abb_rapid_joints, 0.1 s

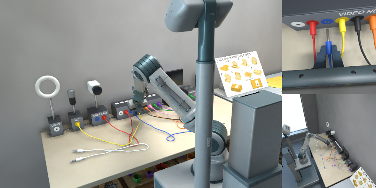R joints -44 42 -47 104 64 25 -42, 672 84 53, 51 0 -86, 0 -100 0, 12. Torso joints 420. Base. Camera -633 593 703, 86 -37 -35, -41 -91 -6
MoveAbsJ [-43.7,41.7,-47.3,103.7,64.0,25.4,-42.1], vmax, fine, tool0;
g_MoveTo 12.2;
Set_torso [420.4];
Set_base [0.0,0.0,0.0];

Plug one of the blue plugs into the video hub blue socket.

MoveAbsJ [-42.8,42.9,-47.2,101.7,63.6,26.3,-41.3], vmax, fine, tool0;
g_MoveTo 0.3;
